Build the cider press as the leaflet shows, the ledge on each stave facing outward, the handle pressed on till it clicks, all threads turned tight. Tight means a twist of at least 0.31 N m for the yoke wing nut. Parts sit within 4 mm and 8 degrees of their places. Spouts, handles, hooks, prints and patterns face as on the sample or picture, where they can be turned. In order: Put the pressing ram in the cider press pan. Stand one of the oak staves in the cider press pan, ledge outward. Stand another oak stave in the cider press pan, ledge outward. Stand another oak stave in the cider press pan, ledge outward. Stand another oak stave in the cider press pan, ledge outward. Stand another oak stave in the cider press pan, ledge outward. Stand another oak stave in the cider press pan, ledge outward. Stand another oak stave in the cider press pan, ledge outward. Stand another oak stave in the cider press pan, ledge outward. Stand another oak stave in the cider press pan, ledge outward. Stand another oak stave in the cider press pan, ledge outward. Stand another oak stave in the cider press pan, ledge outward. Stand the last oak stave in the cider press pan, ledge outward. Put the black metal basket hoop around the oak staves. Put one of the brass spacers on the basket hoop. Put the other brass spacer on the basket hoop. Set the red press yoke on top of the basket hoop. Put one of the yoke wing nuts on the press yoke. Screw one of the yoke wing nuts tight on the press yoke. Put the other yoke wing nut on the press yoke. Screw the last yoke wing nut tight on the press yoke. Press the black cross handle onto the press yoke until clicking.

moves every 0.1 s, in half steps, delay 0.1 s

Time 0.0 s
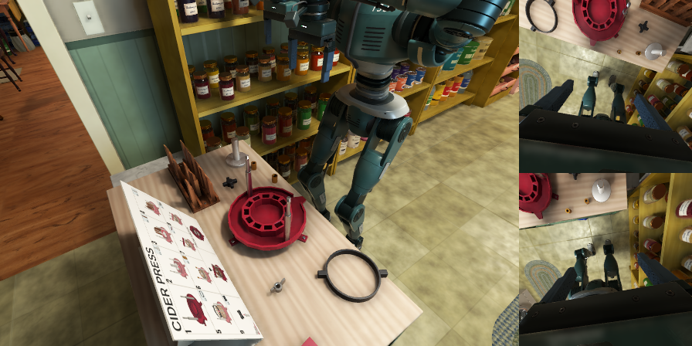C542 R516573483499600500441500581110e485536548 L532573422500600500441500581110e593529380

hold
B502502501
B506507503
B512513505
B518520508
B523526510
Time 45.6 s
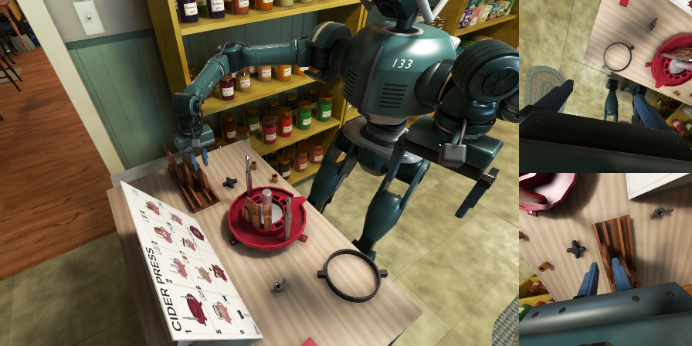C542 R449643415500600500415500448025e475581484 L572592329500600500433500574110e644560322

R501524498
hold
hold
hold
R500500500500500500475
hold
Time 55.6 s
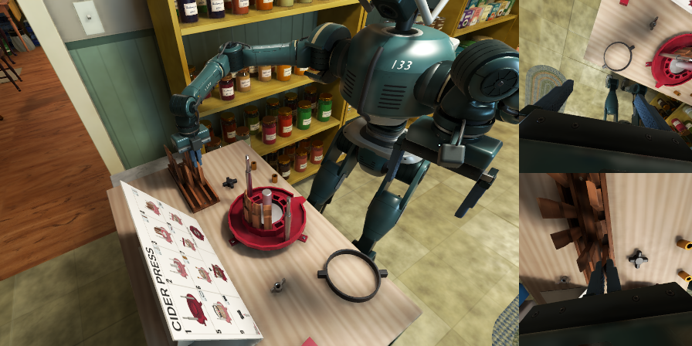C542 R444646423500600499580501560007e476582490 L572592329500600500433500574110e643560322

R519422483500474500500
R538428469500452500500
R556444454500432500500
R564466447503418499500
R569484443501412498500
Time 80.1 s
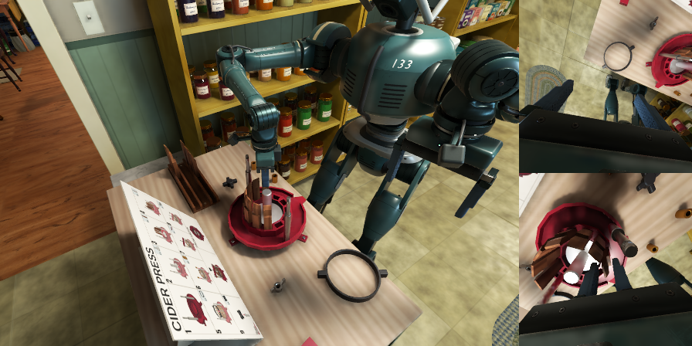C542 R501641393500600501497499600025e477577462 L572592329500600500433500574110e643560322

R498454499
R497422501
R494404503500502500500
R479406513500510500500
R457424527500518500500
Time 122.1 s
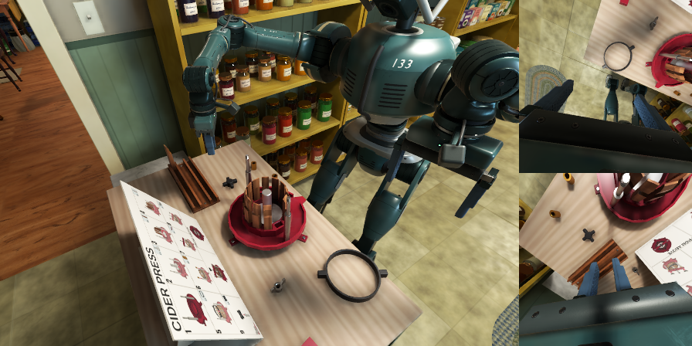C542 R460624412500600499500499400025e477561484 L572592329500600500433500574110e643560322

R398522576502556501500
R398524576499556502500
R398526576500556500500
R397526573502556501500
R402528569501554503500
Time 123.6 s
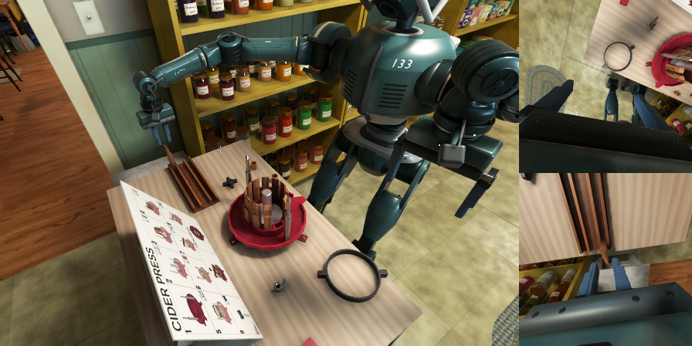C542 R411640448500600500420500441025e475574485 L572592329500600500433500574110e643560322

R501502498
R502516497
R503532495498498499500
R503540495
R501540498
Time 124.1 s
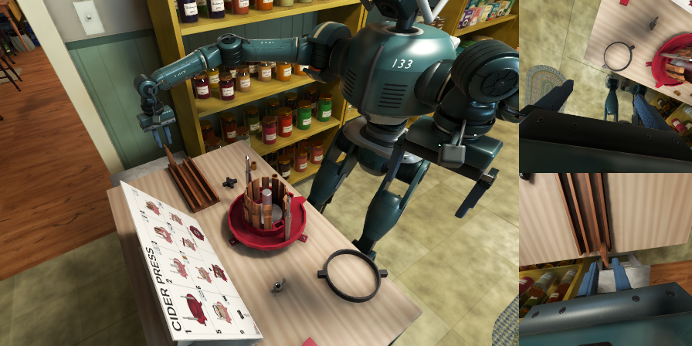C542 R412643447500600500420500440025e475575484 L572592329500600500433500574110e643560322

R500526500
R500510500
hold
hold
R500500500500500500475
hold
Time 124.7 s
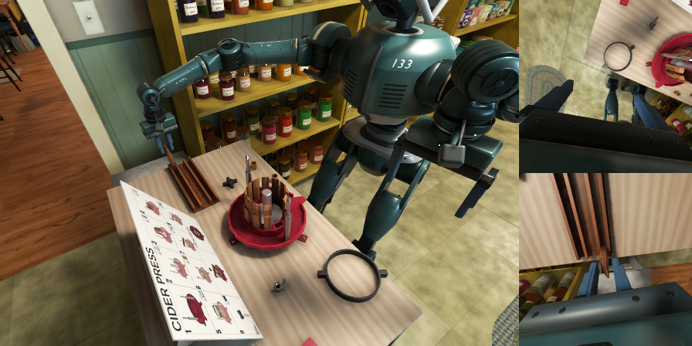C542 R412648447500600500420500440025e475578483 L572592329500600500433500574110e643560322

hold
hold
hold
hold
R500490500
R500470500
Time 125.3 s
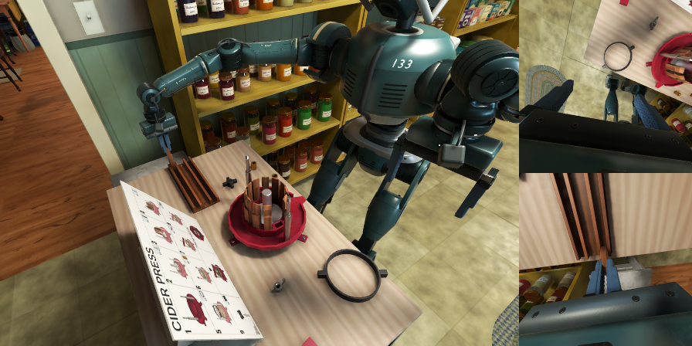C542 R412648447500600500420500440007e475578483 L572592329500600500433500574110e643560322

R508448493500490500500
R521430482500472500500
R538426469500448500500e505454524
R554438457500426500500
R566454448501412498500
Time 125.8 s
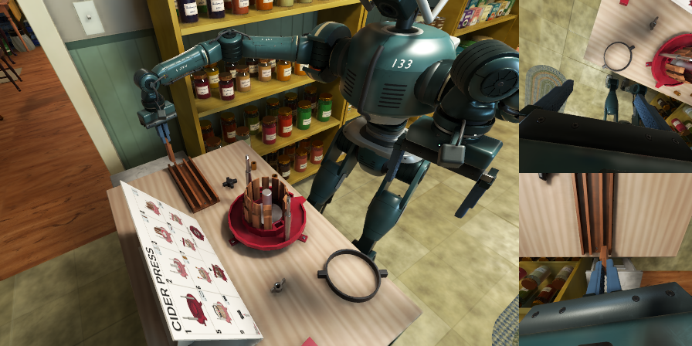C542 R416635443500600499434500425007e476571487 L572592329500600500433500574110e643560322

R569464443501408498500
R569472443500408500500
R569474443498408499500
R571474444499406497500
R569474443501406498500e503480483
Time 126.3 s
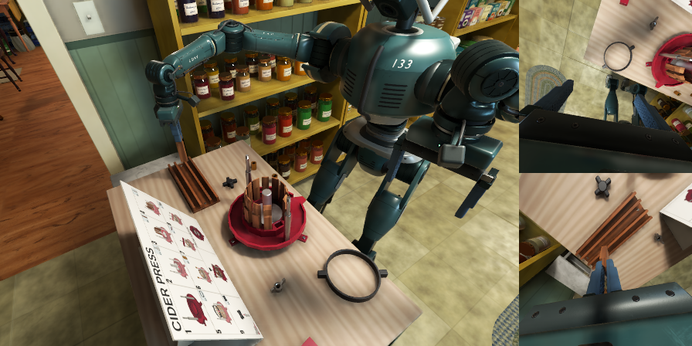C542 R434625429500600500510500401006e476565490 L572592329500600500433500574110e643560322

R569474443500406500500
R568474444500408500500
R570476445499408497500
R571476444499406497500
R568476444500408500500
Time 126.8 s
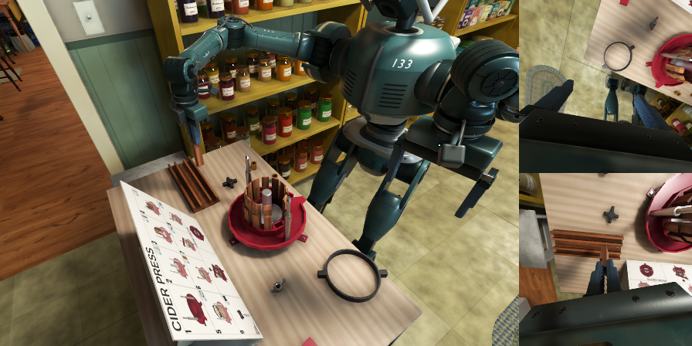C542 R452618414500600500582500443006e477561484 L572592329500600500433500574110e643560322

R569474443500406500500
R569474443499406497500e506484453
R569474443499406497500
R568474444500406500500
R568474444500408500500
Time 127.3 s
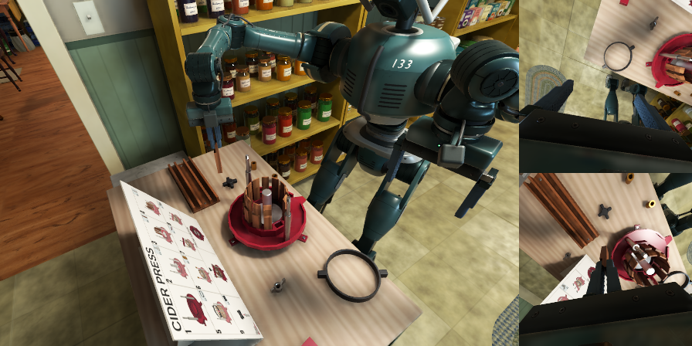C542 R470611399500600500597500524006e478558473 L572592329500600500433500574110e643560322

R569474443498406499500
R568474444498406499500
R570476445500406500500
R570476445500408500500e524486438
R569476443500406500500
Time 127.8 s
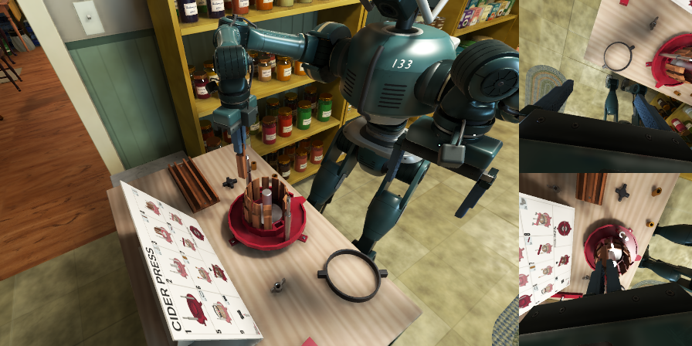C542 R488605384500600500545500589006e481556458 L572592329500600500433500574110e643560322

R569478443498406499500
R567496446499412497500
R559518453501420498500
R547548462500436500500
R530580476498458499500
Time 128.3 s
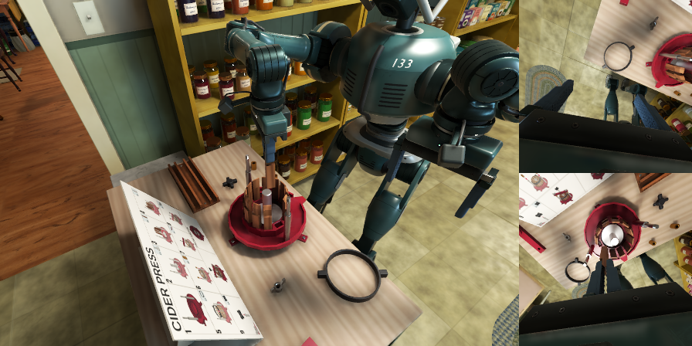C542 R506602370500600501467500594006e489556441 L572592329500600500433500574110e643560322

R516600488498476499500
R505606496
R503592499
R499568502
R499540502e499512497
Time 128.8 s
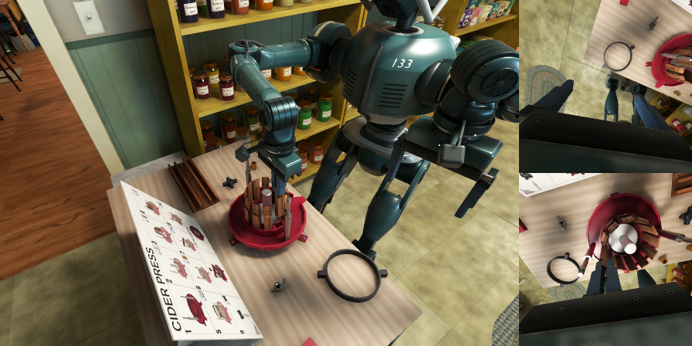C542 R510626366500600500447500585006e489569437 L572592329500600500433500574110e643560322

hold
R501502498
R500500500
hold
R500502500
R498506499
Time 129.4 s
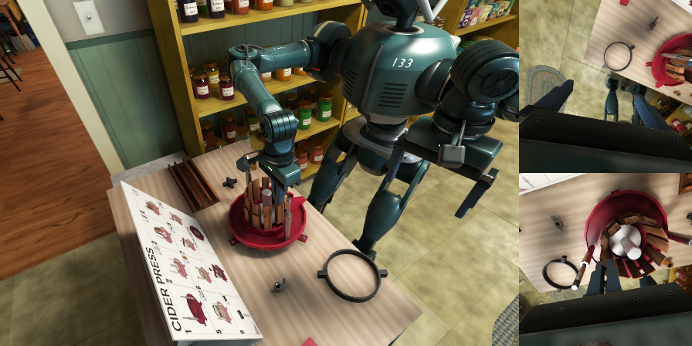C542 R510632366500600500448500585006e488570437 L572592329500600500433500574110e643560322

R499510497
R497512496
R497512496
R498510499
R500510500
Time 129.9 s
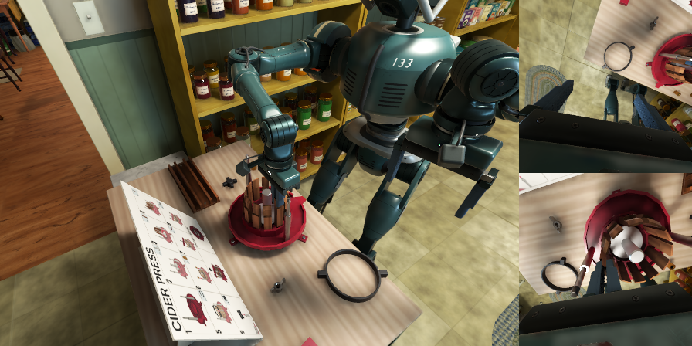C542 R509635365500600500448500585006e489572437 L572592329500600500433500574110e643560322

R500512500
R500512500
R500512500
R500512500
R500512500
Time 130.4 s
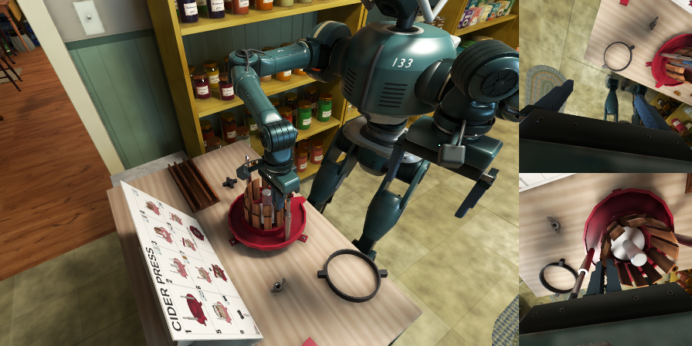C542 R509638365500600500448500585006e489574436 L572592329500600500433500574110e643560322

R500512500
R500512500
R500512500
R500510500
R500508500
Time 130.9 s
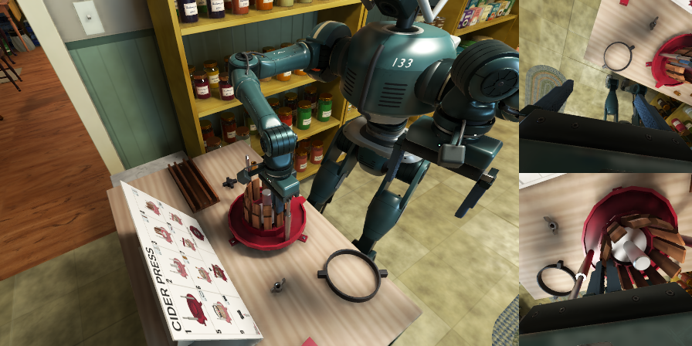C542 R509640365500600500448500585006e489575436 L572592329500600500433500574110e643560322

hold
hold
R500500500
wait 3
R500500500500500500519 L500500500500500500460
L500500500500500500460
L500500500500500500460
L500500500500500500460
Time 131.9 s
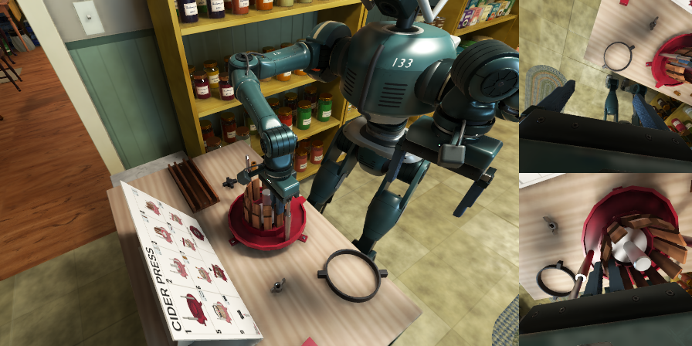C542 R509641365500600500448500585017e489575436 L572592329500600500433500574100e643560322

L500500500500500500460
L500500500500500500460
L500500500500500500460
L500500500500500500464
hold
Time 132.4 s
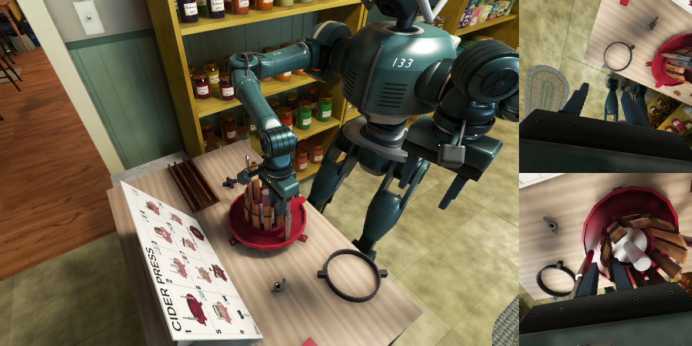C542 R509641365500600500448500585025e489575436 L572592329500600500433500574054e643560322

hold
hold
hold
hold
R499486502 L500496500500494500500
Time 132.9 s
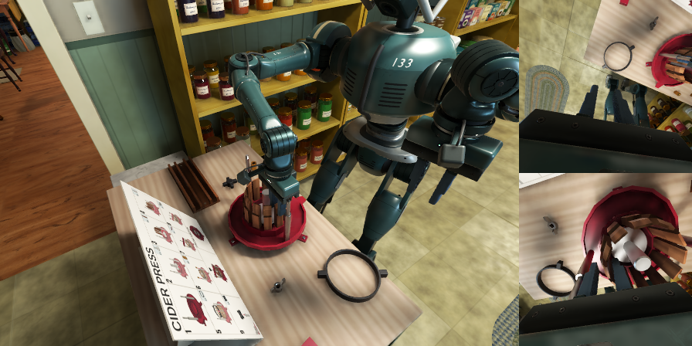C542 R509641365500600500448500585025e489575436 L572592329500600500433500574027e643560322

R498466503 L502492501500484500500
R490440522 L503504504500462500500
R479422546 L504524505500436500500
R468414569 L506544506500418500500
R461420586 L506552506500410500500
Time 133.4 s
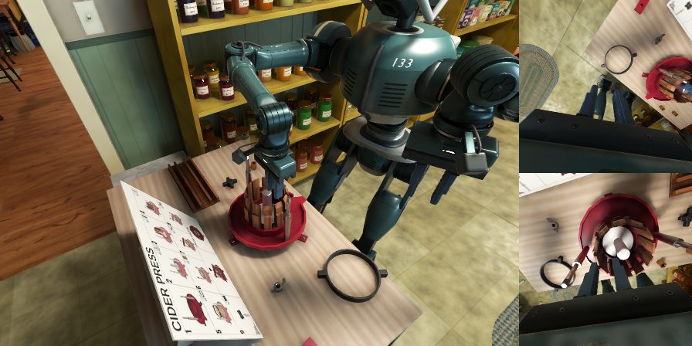C542 R506627372500600500448500585025e486569442 L573595330500600500412500547027e644560322

R456426599 L507560504500404500500e518514501
R453434604 L507560504498404499500e518512501
R452438606 L508562507498404499500e518512501
R453440609 L508564507500404500500
R451442608 L506568506500406500500
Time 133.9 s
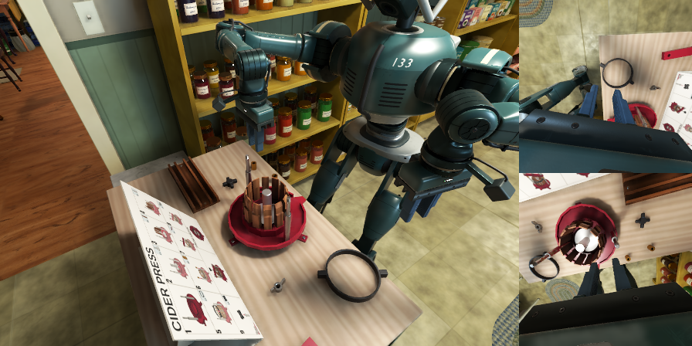C542 R494607401500600499448501585025e477560474 L575612332500600500410500456027e649565322

R450442609 L507574504500404500500
R454446602e509492594 L506586506500404500500
R458452591e513494583 L506596506500406500500
R467462571e513496562 L507612504498414499500
R477476549502500501500 L507622504498426499500
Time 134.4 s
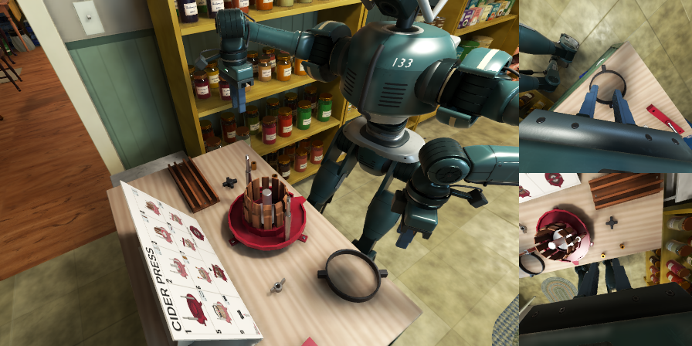C542 R483595424500600499448501585025e478559495 L576633333500600500466500406027e650570321

R488488525 L504622505500448500500e487532495
R495496509e502498505 L503612502499470502500e482530495
Re499500497 L500586500499488502500
R500500500 L500558500
L500530500
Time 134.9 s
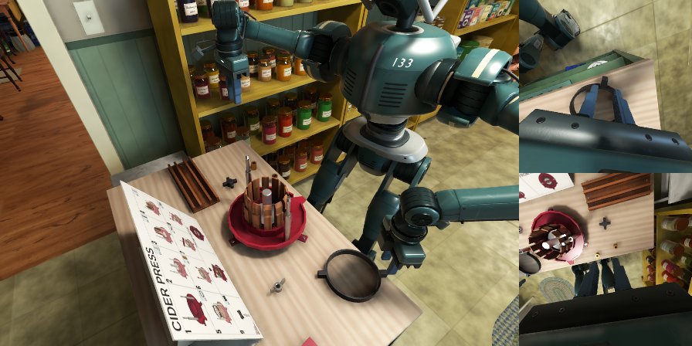C542 R481593429500600500448500585025e480559501 L577661333500600500499500400027e646579320

L500510500
hold
hold
hold
L502518501
L501536503
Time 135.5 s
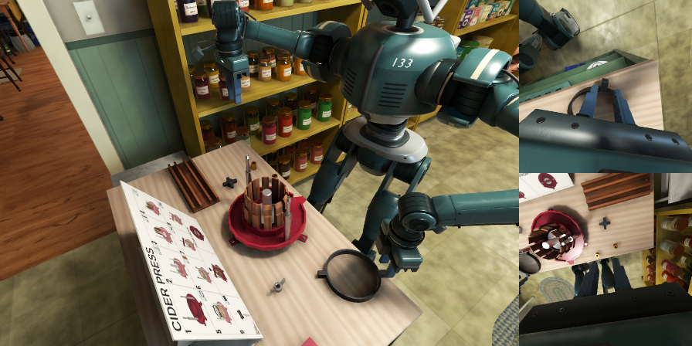C542 R481593429500600500448500585025e480560500 L577664333500600500499500400027e645580320

L503546504
L503542504500498500500
L502524501
L500508500
hold
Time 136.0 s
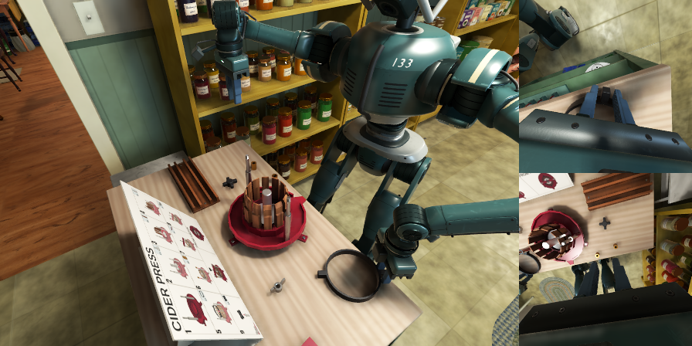C542 R481593429500600500448500585025e480560500 L578673334500600500500500400027e643584320

hold
L500500500500500500472
hold
hold
hold
hold
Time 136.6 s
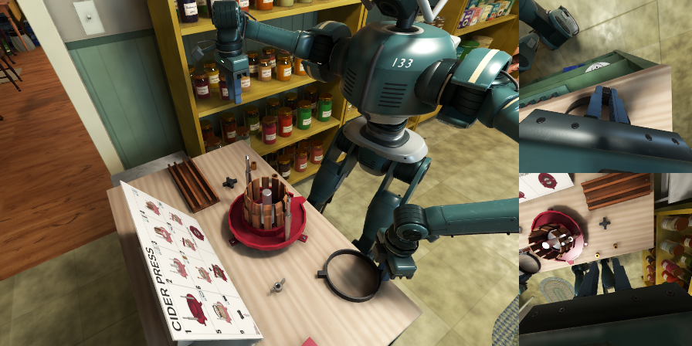C542 R481593429500600500448500585025e480560500 L578673334500600500500500400013e643584320

hold
L500496500
L500480500
L498456499
L497426498
L498398499501500503500e528462504
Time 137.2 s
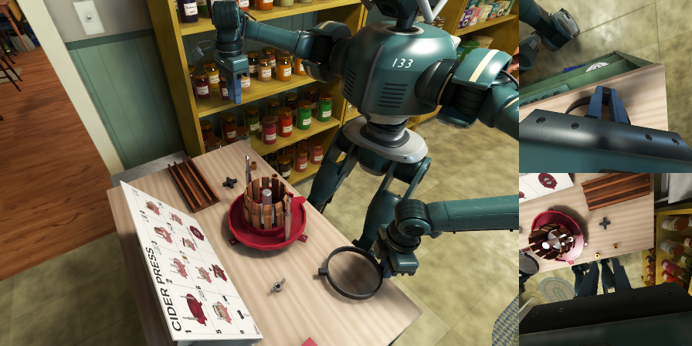C542 R481593429500600500448500585025e480560500 L578667334501600500500500400013e644583320

Re500500500 L494382503e523456504
L488376509501498503500e511456504
L478378519499494502500
L467380530499490502500
L455390543500488500500
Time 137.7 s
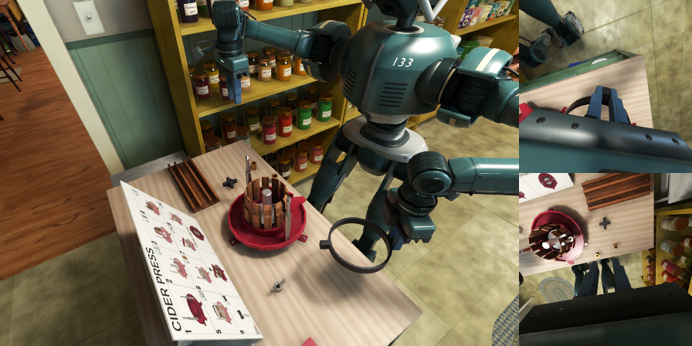C542 R481593429500600500448500585025e480559500 L575636337500600500503500400013e648572321

L442404554502484501500e431454496
L428420567501482503500e410450500
L421436575501480503500e400454506
L415452581501478503500e391458514
L412466583501476503500e385464525
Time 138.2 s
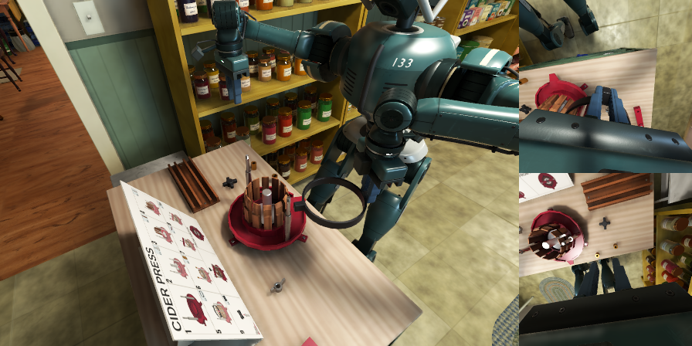C542 R481593429500600500448500585025e480559500 L555614355501600500521500402013e622558321

L410478587501474503500e383474533
L409486589501474503500e384478543
L410500587501474503500e389486550
L410510587500476504500e394492557
L419530578498478503500e406506557
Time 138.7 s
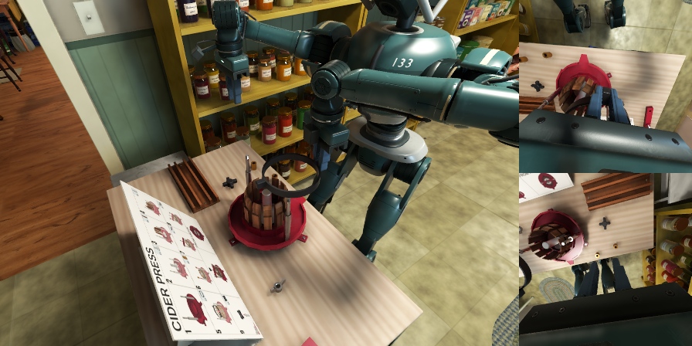C542 R481593429500600500448500585025e480559500 L534612376501600501541500409013e597554330

L430550566499480502500e420518552
L453570542501486503500
L473578524
L491568508
L497546501
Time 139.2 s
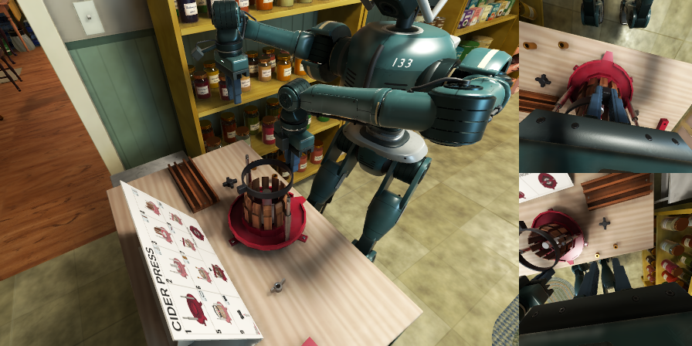C542 R481593429500600500448500585025e480559500 L521628389501600501552501415013e578559341

L499522497
hold
L501498498
hold
hold
L500498500498498503500
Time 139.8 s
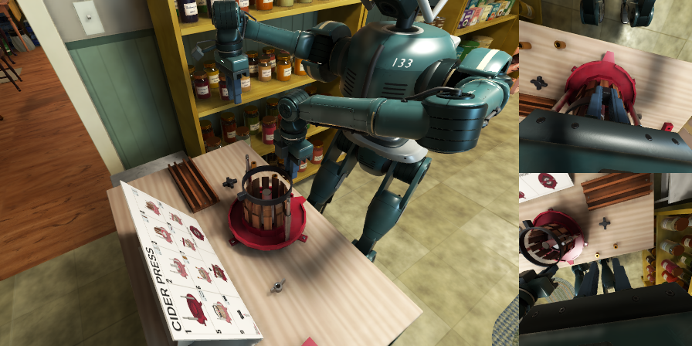C542 R481593429500600500448500585025e480560500 L521632388500600501552501414013e577563341

L498500499
L499504497496500503500
L497508496496500503500
L497510496496500503500
L497510498
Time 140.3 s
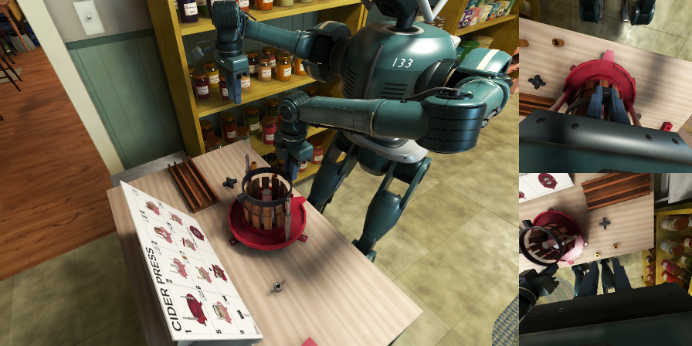C542 R481593429500600500448500585025e480560500 L520634388499600499553500415013e577563341

L498508499
L498508499
L498510499498498503500
L500510500
L500510500
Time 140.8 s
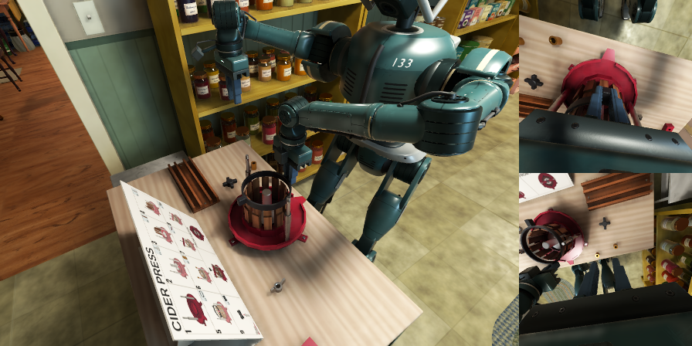C542 R481593429500600500448500585025e480560500 L520637388498600499553500415013e576564341

L500508500
L500508500
L500510500
L500510500
L500510500
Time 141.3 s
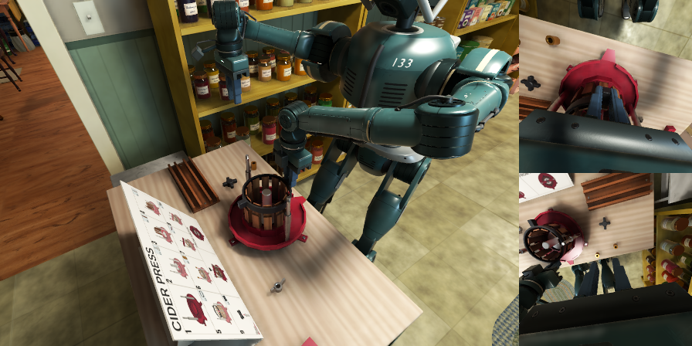C542 R481593429500600500448500585025e480560500 L520640388499600498553499415013e576566341

L498508499
L498508499
L500508500
L500510500
L500508500
